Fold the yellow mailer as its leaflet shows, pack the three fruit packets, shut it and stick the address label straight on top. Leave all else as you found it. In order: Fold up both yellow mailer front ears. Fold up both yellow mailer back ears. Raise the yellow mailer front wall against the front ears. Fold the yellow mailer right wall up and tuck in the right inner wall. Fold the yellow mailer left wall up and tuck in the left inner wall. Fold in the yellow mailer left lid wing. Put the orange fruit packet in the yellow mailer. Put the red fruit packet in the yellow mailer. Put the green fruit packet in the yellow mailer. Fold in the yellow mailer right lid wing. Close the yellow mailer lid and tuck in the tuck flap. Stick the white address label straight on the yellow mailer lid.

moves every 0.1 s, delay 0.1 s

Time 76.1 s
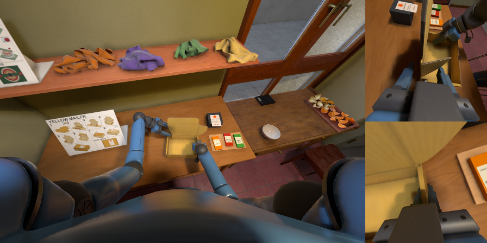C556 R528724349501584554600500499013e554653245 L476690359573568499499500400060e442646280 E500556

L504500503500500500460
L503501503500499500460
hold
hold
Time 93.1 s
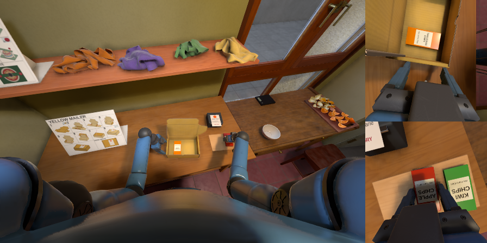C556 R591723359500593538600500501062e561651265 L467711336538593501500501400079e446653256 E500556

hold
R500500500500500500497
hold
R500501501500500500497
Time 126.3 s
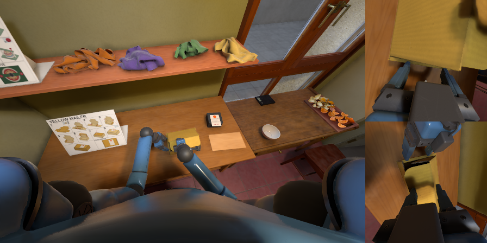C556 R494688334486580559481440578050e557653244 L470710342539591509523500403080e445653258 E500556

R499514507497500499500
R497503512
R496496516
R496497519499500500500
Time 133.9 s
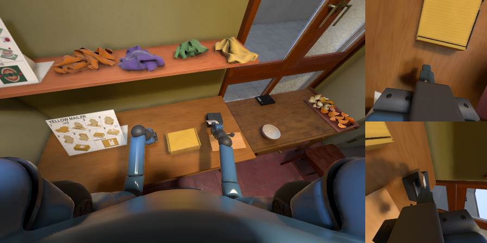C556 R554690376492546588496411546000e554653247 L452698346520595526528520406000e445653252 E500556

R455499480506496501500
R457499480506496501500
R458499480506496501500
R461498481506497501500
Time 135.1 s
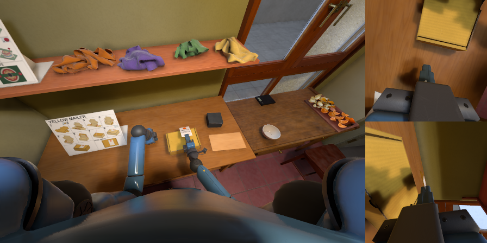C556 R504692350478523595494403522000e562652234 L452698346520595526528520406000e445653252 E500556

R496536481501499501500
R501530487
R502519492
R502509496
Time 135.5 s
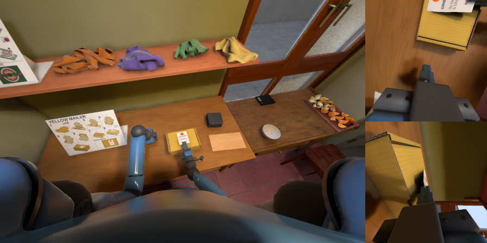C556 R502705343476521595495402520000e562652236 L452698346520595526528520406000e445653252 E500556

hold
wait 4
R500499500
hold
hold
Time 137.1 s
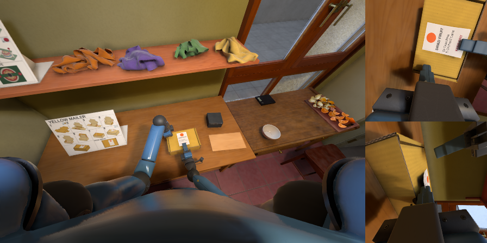C556 R502706341477521595495402520000e563652236 L480699356518597513525509404000e452649271 E500556

L543512514494501500500
L538518511495501500500
L523516507497501500500
L507512502499500500500
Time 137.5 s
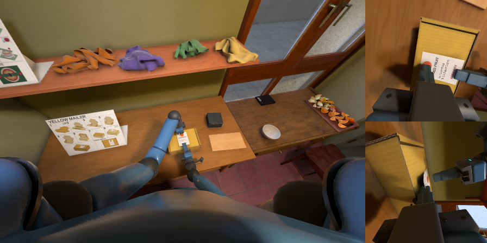C556 R502706342477521595495402520000e563652236 L499704362517598505524501403000e461643285 E500556

L499510499
L498509499
L499505500
R500500499 L499505500
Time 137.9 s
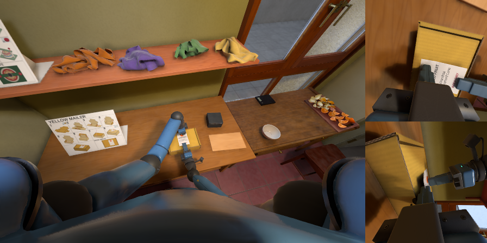C556 R502706342477521595495402520000e563652237 L501708363517598504524500403000e462642287 E500556

hold
hold
R500498499500500500514
R500497499
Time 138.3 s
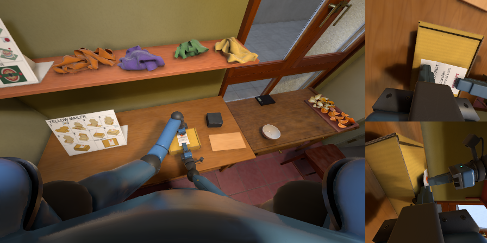C556 R502706342477521595495402520000e562652237 L501708363517598504524500403000e462642287 E500556

R500498499
hold
hold
hold
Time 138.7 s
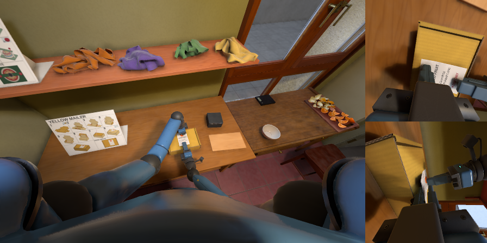C556 R501705342477521595495402520014e563652237 L501708363517598504524500403000e462642287 E500556

hold
R500500501
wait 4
R500501502
hold
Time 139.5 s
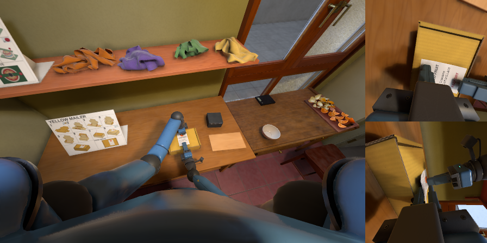C556 R502705342477521595495402520014e563652237 L501708363517598504524500403000e462642287 E500556

hold
hold
R502497491500493501500 L499505500500500500530
R506495482499488502500
R516496487496494501500 L499500500
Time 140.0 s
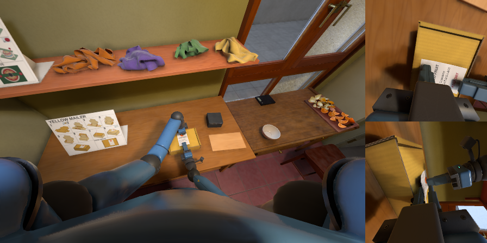C556 R502704340473520594495402520014e565652234 L501708363517598504524500403000e462642287 E500556

R524496498493503499500 L499494500
R526495503492506499500 L499489500
R525495504491507499500 L499489497
R524495506492507498500 L501493491
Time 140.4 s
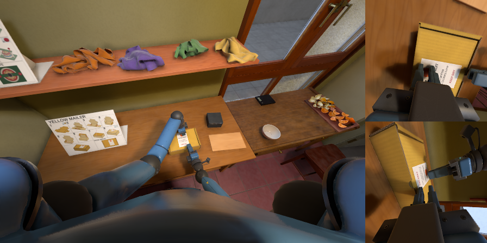C556 R511702337472529591495404529014e568649225 L501706363517598504524500403024e461642286 E500556

R522495508492506498500 L504497485
R523496508492506498500 L504500483
R525496510491507498500 L505500481
R531496513489509497500 L506500477
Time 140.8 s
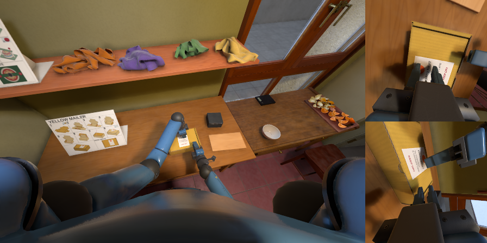C556 R521700341481541589496409541014e566649221 L502704358517598504524500403030e461644282 E500556

R535494515488510497500 L506499476
R539494517487511497500 L504504483
R541493518485511497500 L501511493
R528495512489508498500 L500515499
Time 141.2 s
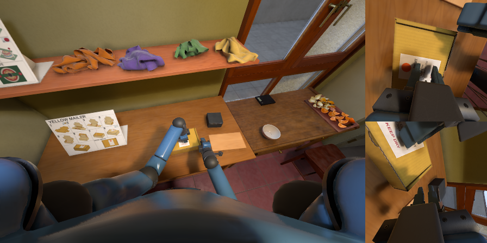C556 R537698347496556582500418557014e560650223 L504705349517598504524500403030e459648274 E500556

R511498505 L500515501
L500509501503500501500
L500506499507499502500
L500505500506499501500
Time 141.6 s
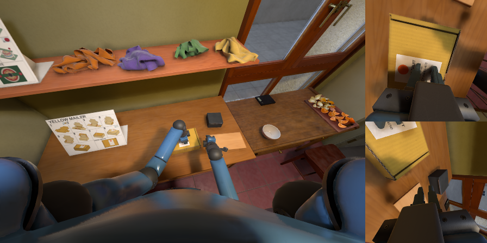C556 R544696350503564577503423564014e557651227 L504709349516598506524502403030e459648273 E500556

hold
L500506500
hold
hold
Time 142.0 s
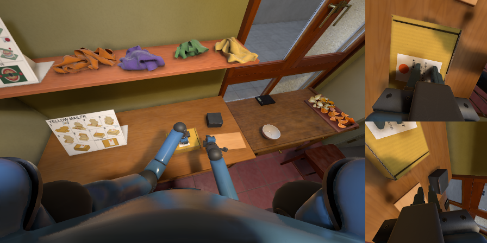C556 R544696350503564577503423564014e557651227 L504709349515598511525507403030e459649271 E500556

R500500501500500500536 L495485499503499500520
L487466496507498500500
R500500500 L472466493510498499500
L458479487512498499500
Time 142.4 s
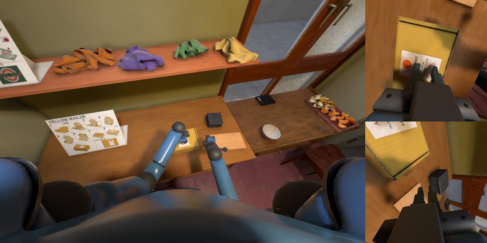C556 R544697350503564577503423564017e557651227 L502702347515598516526512404033e456650266 E500556

L451487484514497499500
L449491484514497499500
L449493485511498500500
L450494486508498501500
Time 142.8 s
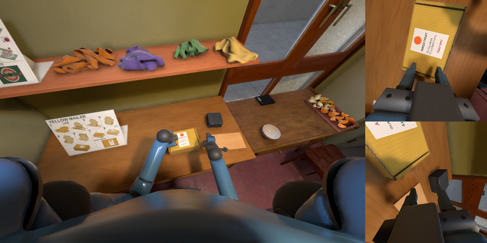C556 R544697350503564577503423564050e557651227 L482695341516592535530530409050e446653247 E500556

L451494486
L453494487
L471496492500500500500
hold
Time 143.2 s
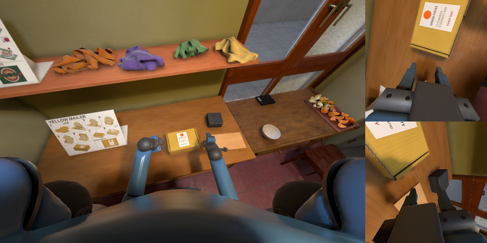C556 R544697350503564577503423564050e557651227 L460692335515590542531536412050e444652232 E500556

hold
hold
L500500500
hold
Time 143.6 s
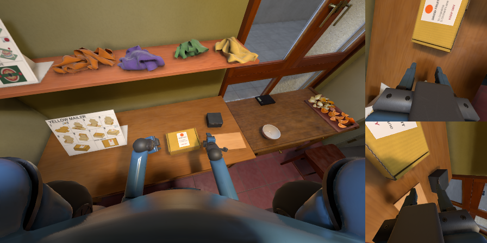C556 R544697350503564577503423564050e557651227 L458692334515590542531536412050e445652231 E500556

hold
hold
hold
hold
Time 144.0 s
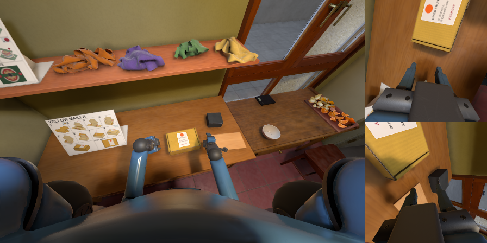C556 R544697350503564577503423564050e557651227 L458692334515590542531536412050e445652231 E500556

hold
hold
hold
hold
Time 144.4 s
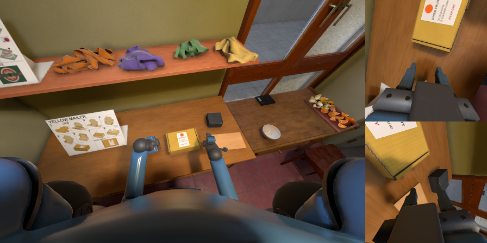C556 R544697350503564577503423564050e557651227 L458692334515590542531536412050e445652231 E500556

done
